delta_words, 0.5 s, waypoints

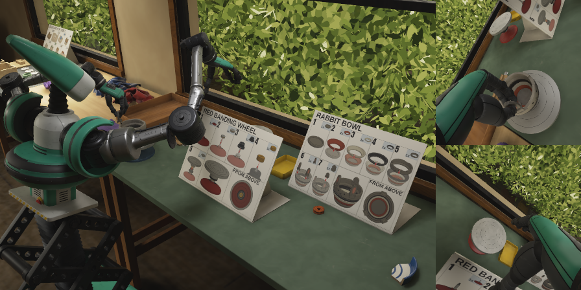R -22 561 1580, 0 100 1, 74 -1 67, 96, tips 15 -22 117, 21 117 119, 4 116 119, -13 117 115, -29 114 95. L -465 716 1746, 1 100 2, -100 1 2, 3, tips 15 -37 124, 24 -55 126, 6 -55 125, -10 -42 56, -22 -42 51. Base. Camera 1713, -3 45 89, 100 6 0

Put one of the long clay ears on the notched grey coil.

R up 1t499500499i501503497m500500500r500500501l500500500 L down 18 away 1 tipaway 0 close 3t503485495i497509497m500508496r500499500l501501501 B499500500
